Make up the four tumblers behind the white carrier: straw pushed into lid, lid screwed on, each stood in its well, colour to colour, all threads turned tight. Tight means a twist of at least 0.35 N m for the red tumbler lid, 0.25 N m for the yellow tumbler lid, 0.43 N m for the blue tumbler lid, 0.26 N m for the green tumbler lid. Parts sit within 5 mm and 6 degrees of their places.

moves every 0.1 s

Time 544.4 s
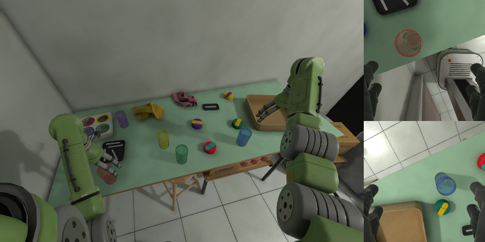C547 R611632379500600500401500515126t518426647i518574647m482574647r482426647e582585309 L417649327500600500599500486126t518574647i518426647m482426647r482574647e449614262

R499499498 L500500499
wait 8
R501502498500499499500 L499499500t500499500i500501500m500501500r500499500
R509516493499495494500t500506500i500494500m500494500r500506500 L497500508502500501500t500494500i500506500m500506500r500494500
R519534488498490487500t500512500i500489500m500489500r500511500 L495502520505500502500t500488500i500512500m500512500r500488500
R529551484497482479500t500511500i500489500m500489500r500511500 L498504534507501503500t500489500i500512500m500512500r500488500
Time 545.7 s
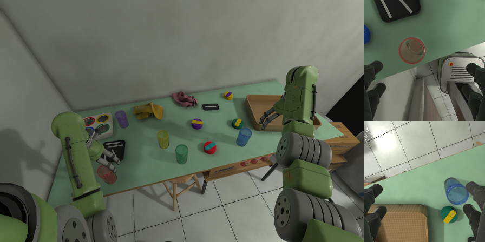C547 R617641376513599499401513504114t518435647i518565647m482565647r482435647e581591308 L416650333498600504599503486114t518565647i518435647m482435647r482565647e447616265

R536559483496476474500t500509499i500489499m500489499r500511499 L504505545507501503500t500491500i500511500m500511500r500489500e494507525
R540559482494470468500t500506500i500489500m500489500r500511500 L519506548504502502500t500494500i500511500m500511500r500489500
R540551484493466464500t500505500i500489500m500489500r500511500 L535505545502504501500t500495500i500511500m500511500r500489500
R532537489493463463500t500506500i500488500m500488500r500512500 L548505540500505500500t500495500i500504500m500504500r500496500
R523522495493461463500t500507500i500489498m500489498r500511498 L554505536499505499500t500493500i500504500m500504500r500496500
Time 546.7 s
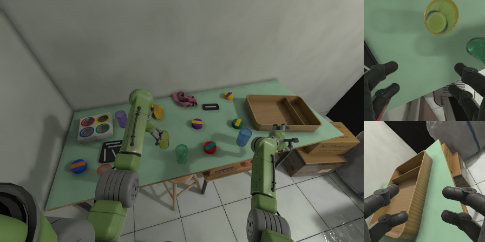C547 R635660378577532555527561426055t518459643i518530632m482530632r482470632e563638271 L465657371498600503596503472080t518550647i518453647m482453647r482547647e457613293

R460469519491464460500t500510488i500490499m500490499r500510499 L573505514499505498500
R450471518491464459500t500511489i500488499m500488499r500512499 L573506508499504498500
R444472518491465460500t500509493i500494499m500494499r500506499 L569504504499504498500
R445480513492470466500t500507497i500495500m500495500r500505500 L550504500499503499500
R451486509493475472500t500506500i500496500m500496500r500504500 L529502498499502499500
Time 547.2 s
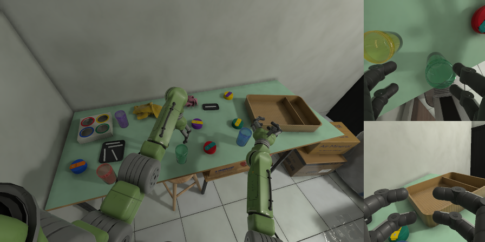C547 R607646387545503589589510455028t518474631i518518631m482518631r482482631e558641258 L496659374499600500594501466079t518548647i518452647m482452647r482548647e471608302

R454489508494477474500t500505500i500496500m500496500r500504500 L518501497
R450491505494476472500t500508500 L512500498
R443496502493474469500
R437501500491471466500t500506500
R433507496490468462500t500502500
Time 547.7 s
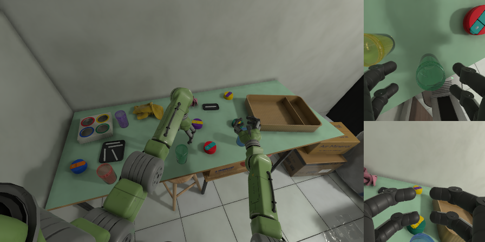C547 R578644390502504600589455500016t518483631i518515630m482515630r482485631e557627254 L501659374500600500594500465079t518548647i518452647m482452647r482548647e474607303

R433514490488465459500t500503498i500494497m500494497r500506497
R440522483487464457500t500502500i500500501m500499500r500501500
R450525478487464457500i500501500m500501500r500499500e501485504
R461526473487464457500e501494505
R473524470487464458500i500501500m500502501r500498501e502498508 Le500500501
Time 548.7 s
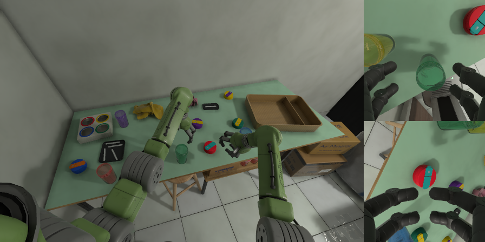C547 R556662363467584543436446555013t518485631i518514630m482515631r482485631e558611260 L501659374500600500594500465079t518548647i518452647m482452647r482548647e474606302

R557468474483472460500
R551463479485479467500
R538469484488486476500
R520481491493493487500
R507492497
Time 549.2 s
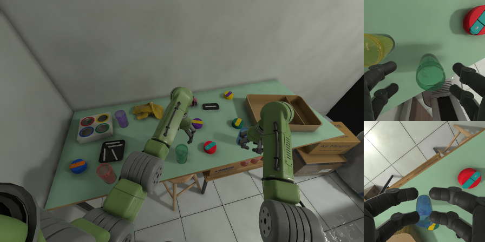C547 R579649352504598517406498533013t518485631i518514630m482515631r482485631e559603268 L501659374500600500594500465079t518548647i518452647m482452647r482548647e473606302

R501498499
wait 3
R499499498 L499499498
hold
hold
R499499499
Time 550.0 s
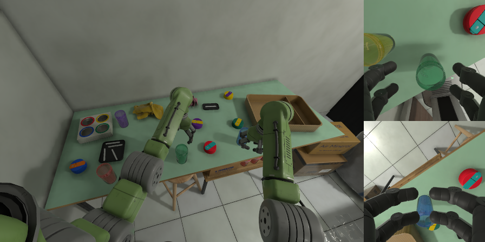C547 R579649352504599517406498533013t518485631i518514630m482515631r482485631e559603268 L501659374500600500594500465079t518548647i518452647m482452647r482548647e473606302

L499499499 B503498499
B508493498
B516486496
B524479494
B532472492
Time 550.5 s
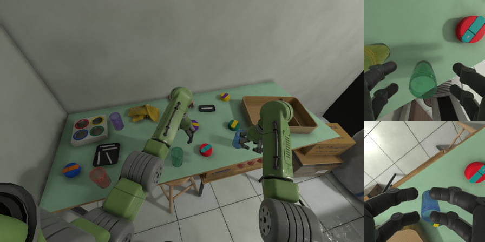C547 R580648353504598517406499533013t518485631i518514630m482515631r482485631e559603268 L501658375500600500594500465079t518548647i518452647m482452647r482548647e473606303

B538467490
B543462489
B548459488
B551456487
B552455486
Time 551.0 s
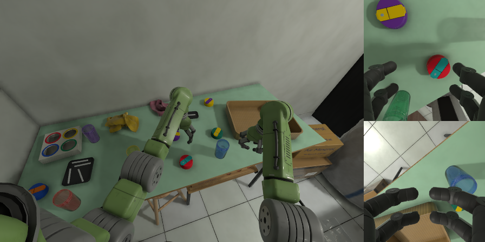C547 R579648352504599517406498533013t518485631i518514630m482515631r482485631e557603266 L501659374500600500594500465079t518548647i518452647m482452647r482548647e471606300

B552454486
B553454487
B551455487
B548458488
B544461489
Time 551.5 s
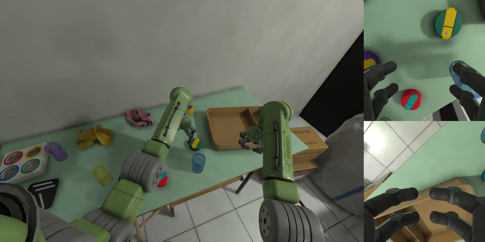C547 R579649352504599517406498533013t518485631i518514630m482515631r482485631e556603265 L500659373500600500594500465079t518548647i518452647m482452647r482548647e470606299

B539466490
B533471491
B526478493
B519484495
B511491497
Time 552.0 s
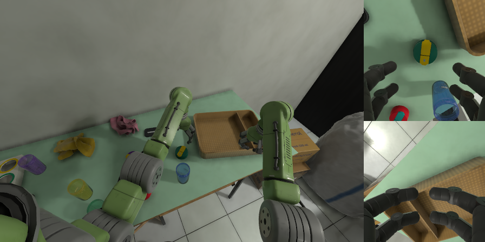C547 R578649351504599517406498533013t518485631i518514630m482515631r482485631e558603266 L500659373499600500594500465079t518548647i518452647m482452647r482548647e472606301

hold
hold
hold
hold
hold
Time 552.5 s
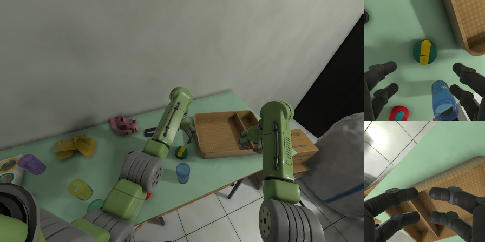C547 R580648352504598517406498533013t518485631i518514630m482515631r482485631e560603268 L501658374500600500594500465079t518548647i518452647m482452647r482548647e474606303

hold
hold
hold
hold
hold
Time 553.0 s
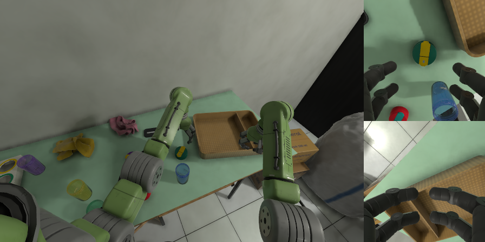C547 R579648352504599517406498533013t518485631i518514630m482515631r482485631e559603268 L501659374500600500594500465079t518548647i518452647m482452647r482548647e473606302

L499508499500498500500
L499520499500495500500
L498535499500491500500
L497543499500489500500
L497539499501490500500
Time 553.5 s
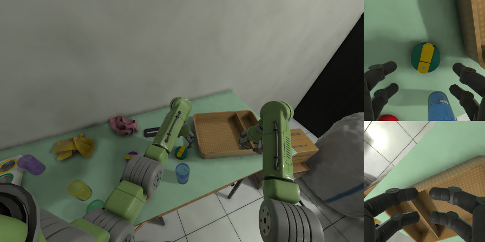C547 R579649352504599517406498533013t518485631i518514630m482515631r482485631e559603268 L500672374500600499597500476079t518548647i518452647m482452647r482548647e473611302

L498526499501493499500
L499513498
hold
hold
hold
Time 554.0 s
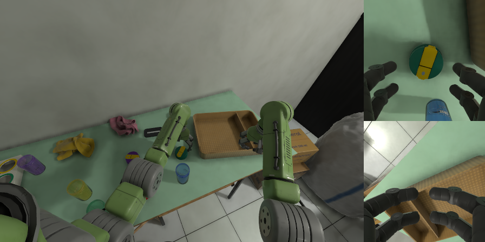C547 R579648352504599517406498533013t518485631i518514630m482515631r482485631e559603268 L500679374500600500598500482079t518548647i518452647m482452647r482548647e472614301

L500506499
L501513499
L502522499
L502528499501499501500
L501529498
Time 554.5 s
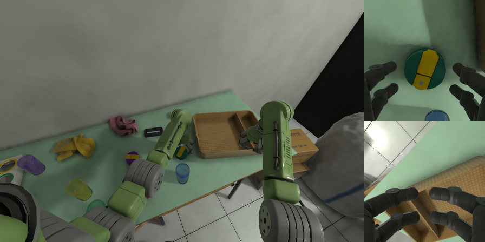C547 R579648352504599517406498533013t518485631i518514630m482515631r482485631e559603268 L501689374499600500598501483079t518548647i518452647m482452647r482548647e473617302

L500525498
L500517499
L499511499
L499505499
hold
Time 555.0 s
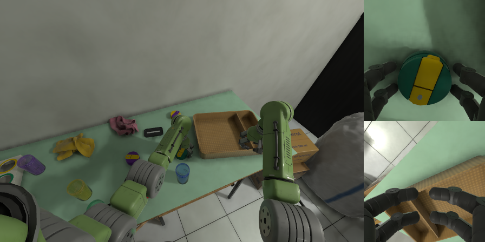C547 R579648352504599517406498533013t518485631i518514630m482515631r482485631e559603268 L501696374499600500598501483079t518548647i518452647m482452647r482548647e474619302

hold
Lt500498500i500502500m500502500r500498500
Lt500492500i500508500m500508500r500492500
Lt500489500i500511500m500511500r500489500
Lt500490500i500511500m500511500r500489500
Lt500498500i500501500m500501500r500499500
Lt500486497i500521496m500520496r500480496
Lt500471491i500542486m500541486r500460486
Lt500461486i500555475m500554476r500447476
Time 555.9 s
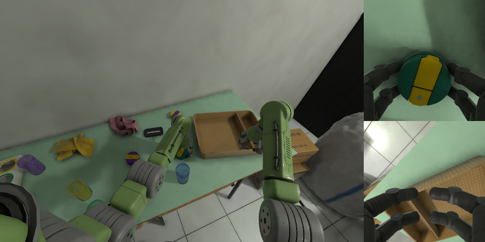C547 R579648352504599517406498533013t518485631i518514630m482515631r482485631e559603268 L500696374499600500598501483061t519538646i518461646m482462646r482537646e474619302

R498499499 L500498499
R491501502500499500500 L500492499m500552477
R482503505499498500500e496506509 L499483499r500450478
R467506509497496500500e493512514 L496469499500502499500
R453508513497494501500e488514518 L490459498501505500500
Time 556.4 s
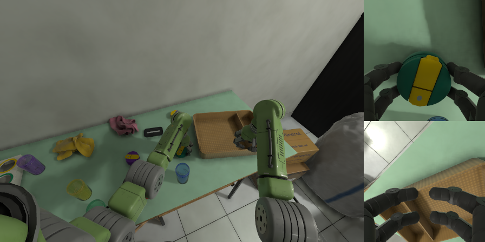C547 R574649354504599515405499531013t518485631i518514630m482515631r482485631e557605271 L500691374500600501598501482060t519537646i518461646m482463646r482536646e473618301

R443510513496493501500e485510519 L480451497503511500500
R439511511496492501500e482502518 L470448495504517500500e485498485
R437511507496492502500e480498517 L462447493506521500500
R435511504496492502500 L458447491506524501500
R435511501496492502500 L459448490506524502500
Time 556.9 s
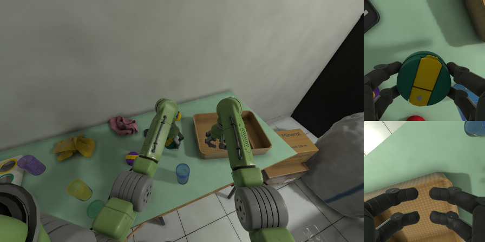C547 R544656360500600508402499519013t518485631i518514630m482515631r482485631e548607279 L487667372501600509590503457060t519537646i518461646m482463646r482536646e465617292

R436512498497492502500 L463453490506522503500
R439511494497493503500 L472464491505517503500
R444510492497493503500 L481476494503512502500
R458507493498495502500 L491488497
R473504494499497501500 L498495498500502501500
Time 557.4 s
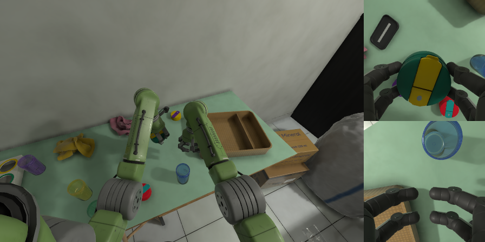C547 R511662358497600501400497505013t518485631i518514630m482515631r482485631e537606284 L473648369502598518573510432060t519537646i518461646m482463646r482536646e460615287

R488502496
R497500498
R501499499500500501500
hold
hold
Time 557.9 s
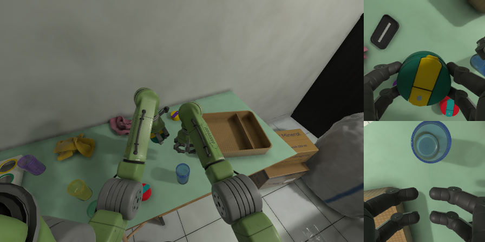C547 R507663357496600500400496504013t518485631i518514630m482515631r482485631e535605284 L472648368502598518572511432060t519537646i518461646m482463646r482536646e460615287

hold
hold
R502499499 L501500499
hold
L501499499
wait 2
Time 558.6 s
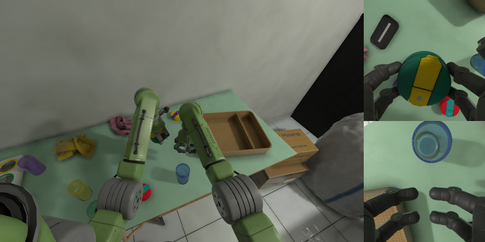C547 R508663357496600500400496504013t518485631i518514630m482515631r482485631e536606284 L472648369502598517572511432060t519537646i518461646m482463646r482536646e460615287

B499503503
B496512514
Li501554476m501552477r501450478 B492524529
R496499498 Li501554476m501552477r501450478 B488536543
Li501554476m501552477r501450478 B484546554
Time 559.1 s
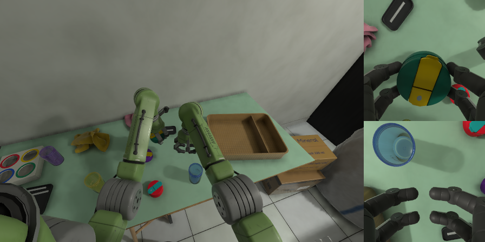C547 R506663357495600500400495504013t518485631i518514630m482515631r482485631e536605283 L471648368501598517572511432060t519537646i518461646m482463646r482536646e461615287

Li501554476m501552477r501450478 B481553563
L496499498500500499500i501554476m501552477r501450478 B480556566
Li501554476m501552477r501450478 B480555566
L504498498i502554476m502552477r502450478 B481551562
Li502554476m502552477r502450478 B483544554
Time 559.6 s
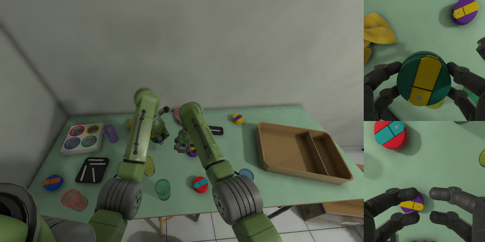C547 R509663357496600500400496504013t518485631i518514630m482515631r482485631e541606283 L473648368502598517572510432060t519537646i518461646m482463646r482536646e466615287

Li502554476m502552477r502450478 B487535542
Li502554476m502552477r502450478 B492523528
Li502554476m502552477r502450478 B497511513
Li502554476m502552477r502450478 B500507509
Li502554476m502552477r502450478 B502515517
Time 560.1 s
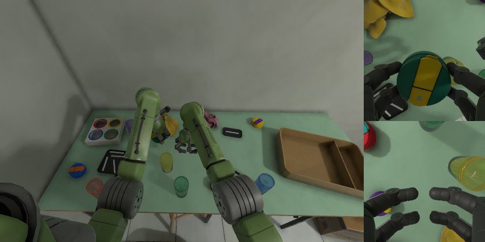C547 R508663357496600500400496504013t518485631i518514630m482515631r482485631e537606284 L473648369502598517572511432060t519537646i518461646m482463646r482536646e461614287

Li502554476m502552477r502450478 B503528532
Li502554476m502552477r502450478 B503540544
Li502554476m502552477r502450478 B502549555
Li502554476m502552477r502450478 B502555561
Li502554476m502552477r502450478 B502558564
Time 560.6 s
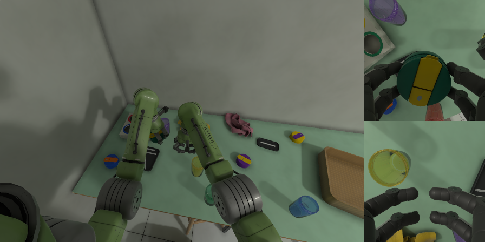C547 R508663357496600500400496504013t518485631i518514630m482515631r482485631e541605281 L472648368502598517572510432060t519537646i518461646m482463646r482536646e465615286

Li502554476m502552477r502450478 B502556562
Li502554476m502552477r502450478 B502551558
Li502554476m502552477r502450478 B502544550
Li502554476m502552477r502450478 B502535540
Li502554476m502552477r502450478 B502524527
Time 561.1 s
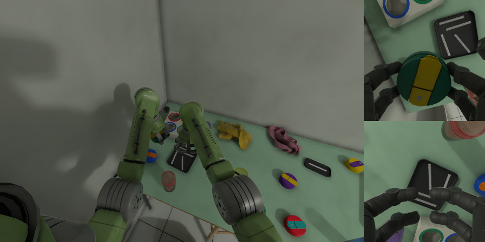C547 R509663357496600500400496504013t518485631i518514630m482515631r482485631e539606282 L474648368502598517572510432060t519537646i518461646m482463646r482536646e464614286

Li502554476m502552477r502450478 B501512514
Li502554476m502552477r502450478
Li502554476m502552477r502450478
Li502554476m502552477r502450478
Li502554476m502552477r502450478
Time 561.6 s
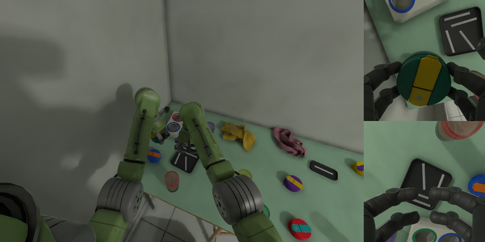C547 R507663357496600500400495504013t518485631i518514630m482515631r482485631e534606284 L472647369502598517572511432060t519537646i518461646m482463646r482536646e459614287

Li502554476m502552477r503450478
Li503554476m503552477r503450478
Li503554476m503552477r503450478
Li503554476m503552477r503450478
Li503554476m503552477r503450478
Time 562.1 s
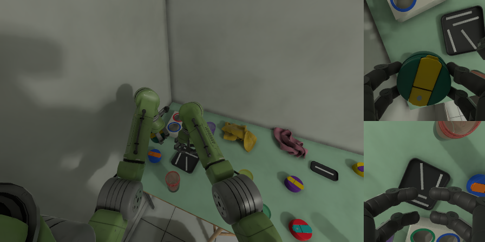C547 R508663357496600500400496504013t518485631i518514630m482515631r482485631e536606284 L473648369502598517572511432060t519537646i518461646m482463646r482536646e460615287

Li503554476m503552477r503450478
R501502499 Li503554476m503552477r503450478
R500508499 Li503554476m503552477r503450478
R500518499 Li503554476m503552477r503450478
R500531498 Li503554476m503552477r503450478
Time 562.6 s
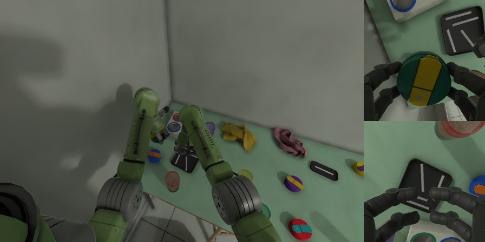C547 R508669357496600500400496504013t518485631i518514630m482515631r482485631e536607284 L473648369502598517572511432060t519537646i518461646m482463646r482536646e460615287

R501540498 Li503554476m503552477r503450478
R501543498 Li503554476m503552477r503450478
R501539498 Li503554476m503552477r503450478
R501529498 Li503554476m503552477r503450478
R501518498 Li503554476m503552477r503450478
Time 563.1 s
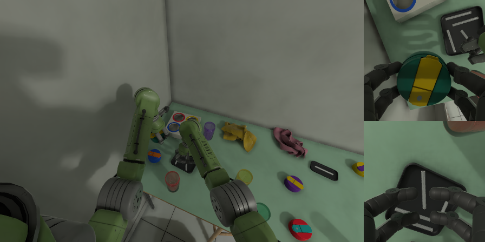C547 R508688357496600500400496504013t518485631i518514630m482515631r482485631e535615284 L473648369502598517572511432060t519537646i518461646m482463646r482536646e460615287

Li503554476m503552477r503450478
Li503554476m503552477r503450478
R500499499 Li503554476m503552477r503450478
Lt498464487i503554476m503552477r503450478
R500502499 Li503554476m503552477r503450478
R500508498 Li503554476m503552477r503450478
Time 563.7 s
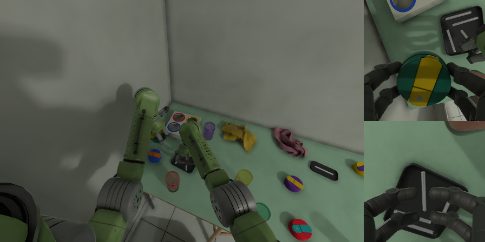C547 R508689357496600500400496504013t518485631i518514630m482515631r482485631e536616284 L473648369502598517572511432060t519537646i518461646m482463646r482536646e460615287

R500515498500499501500 Li503554476m503552477r503450478
R499522498 Li503554476m503552477r503450478
R500525498 Li503554476m503552477r503450478
R500521498 Li503554476m503552477r503450478
R500513499 Li503554476m503552477r503450478
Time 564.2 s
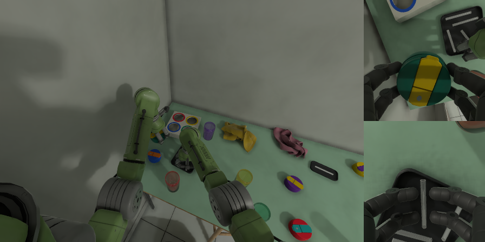C547 R508699356495600500400495503013t518485631i518514630m482515631r482485631e535619285 L473648369502598517572511432060t519537646i518461646m482462646r482536646e460615287

R500507499 Li503554476m503552477r503450478
R500503499 Li503554476m503552477r503450478
Ri500501501 Li503554476m503552477r503450478
Li503554476m503552477r503450478
Li503554476m503552477r503450478
Li503554476m503552477r504450478
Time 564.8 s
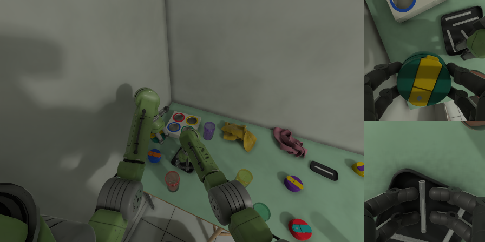C547 R507702357495600500400495503013t518486631i518514630m482515631r482485631e535619286 L473648369502598517572511432060t519537646i518461646m482462646r482536646e460615287

Li503554476m503552477r504450478
R501500498 Li503554476m503552477r504450478
Li503554476m503552477r504450478
Ri500501501 Li503554476m503552477r504450478
Li503554476m503552477r504450478
Li503554476m503552477r504450478
Ri500502501 Li503554476m503552477r504450478
Rt500505500i500496501m500495500r500505500 Lt499468490i504548481m504546481r504455483
Ri500495500 Lt499474493i504540487m504539487r504463488
Rt500505500m500495500r500505500 Lt499478495i504534491m504533491r504469492
R501500498t500504500i500494500m500495500r500505500 Lt499481497i504530493m504529493r504473494
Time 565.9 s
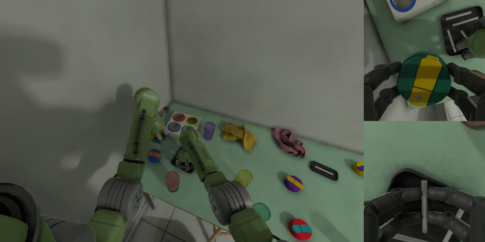C547 R507702356495600500400495503004t518491631i518511631m482510631r482490631e535619285 L473648369502598517572511432061t519538646i518461646m482462646r482537646e460615287

Rt500503500i500495500m500495500r500505500 Lt499483497i504527494m504526494r504476495
Rt500499500i500499500m500499500r500501500 Lt499484497i504525494m504524494r505477495
Rt500501498i500496497m500496497r500505497 Lt499485497i505524495m505522495r505479496
Rt500502497i500495496m500495496r500505496 Lt499486498i505523496m505521496r505480496
Ri500496497 Li505522496m505520496r505480496
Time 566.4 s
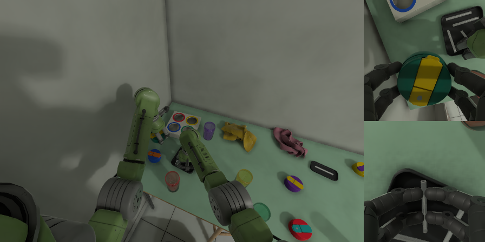C547 R508702356495600500400495503001t518492630i518508630m482508630r482492631e535620285 L473648369502598517572511432062t519539646i518461646m482462646r482538646e460615287

R500497499 Lt499487498i505521496m505519496r505481496
R500492499i500496498m500494497r500506497 Li505521496m505519497r505481497
R500484499t500503498i500495497m500494496r500507496 Li505520496m505519497r505481497
R502476499501498501500i500494497m500493496 L503498499500500499500i505520496m505518497r505481497
R505469500502494505500t500504498m500492495r500508495 L510494500499499498500i505520497m505518497r505482497
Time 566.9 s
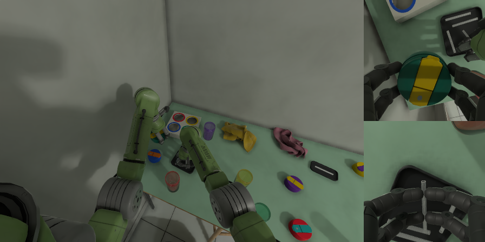C547 R508696356495600501400495502000t518492629i518508630m482508630r482492630e536618284 L473648369502598517572510432062t518539646i518461646m482462646r482538647e460614287

R510465501504487511500i500493496r500509494 L522488500499499496500t499487498i505520497m505518497r505482497
R516464502508479518500t500505498i500492496m500491495r500510494 L538482501498498493500i505520497m505518497r505482497
R522466503512473524500t500505497i500491495m500490494r500511493 L549477500497498490500i505520496m505518497r505482497
R525467503517470527500t500506497m500489494 L556473498496497489500i505520496m505518497r505482497
R526468504521469527500i500490494m500489493 L559472495496497489500i505520496m505518497r505482497
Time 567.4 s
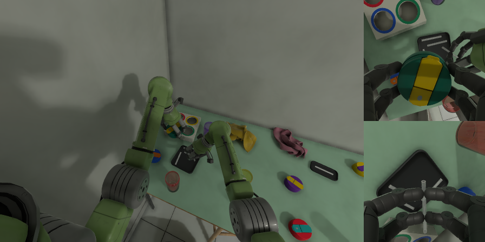C547 R516676358455589511418464456000t518492630i518508630m482508630r482492630e548620275 L496637369516598512576495435062t518539646i518461646m482462646r482538647e465605292

R526468504525470526500 L560472493496497488500i505520497m505518497r505482497e517480510
R525469503529472526500r500512492 L558472490496497488500i505520497m505518497r505482497e517483508
R524469502532475526500e514505499 L554474487496497489500i505520497m505518497r505482497e516486506
R524469502534478525500 L547477486496498490500i505520496m505518497r505482497e514488504
R524469502536482525500 L535483488497499492500i505520496m505518497r505482497
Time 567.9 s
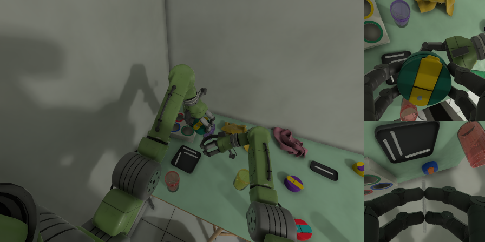C547 R526660360419555519461473412000t518492630i518508630m482508630r482492630e560624273 L522625364533594506576478439062t518539646i518461646m482462646r482538647e473596295

R521471502535486523500 L521489492498499495500i505520496m505518497r505482497
R513470503532490519500 L509494496i505520497m505518497r505482497
R504473502525494515500 Li505520497m505518497r505482497
R497479501515497509500 Li505520497m505518497r505482497
R494486500507499505500t500505497i500491495m500490494r500511493 Li505520496m505518497r505482497
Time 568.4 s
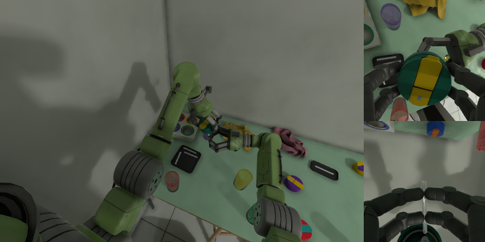C547 R531644362404517523479512403000t518492630i518508630m482508630r482492630e565626275 L528622362536593505576474440062t518539646i518461646m482462646r482538647e475594294

Rt500503498i500494496m500492496r500508495 Li505520496m505518497r505482497
Li505520496m505518497r505482497
Li505520497m505518497r505482497
Li505520497m505518497r505482497
Li505520497m505518497r505482497
Li505520496m505518497r505482497
R497499499 L498499499i505520496m505518497r505482497
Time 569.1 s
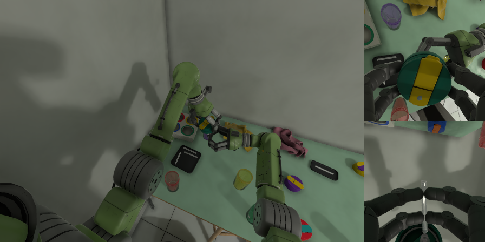C547 R531644362404515523479512403000t518492630i518508630m482508630r482492630e565626275 L528622362536593505576474440062t518539646i518461646m482462646r482538647e475594295

L497499499i505520496m505518497r505482497
Li505520497m505518497r505482497
Li505520497m505518497r505482497
Li505520497m505518497r505482497
Li505520496m505518497r505482497
Li505520496m505518497r505482497 B500502494
Li505520496m505518497r505482497 B501505479
